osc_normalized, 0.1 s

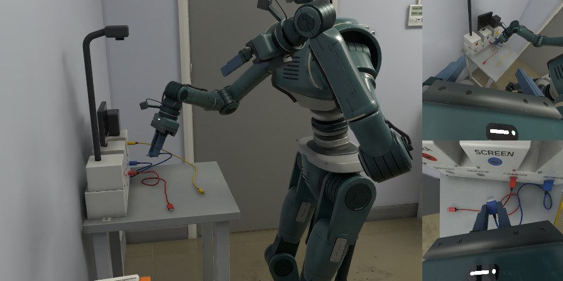R 520 -135 127, 41 13 -90, 30 -96 0, 20. L 316 280 447, 45 -74 -50, -84 -54 3, 110. Base. Camera 554 1237 576, -15 -94 -29, -99 17 -2

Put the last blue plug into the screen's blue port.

[0.036, 0.012, 0.010, 0.000, 0.000, -0.114, 1.00, 0.000, 0.000, 0.000, 0.000, 0.000, 0.000, -1.00, 0.000, 0.000, 0.000]
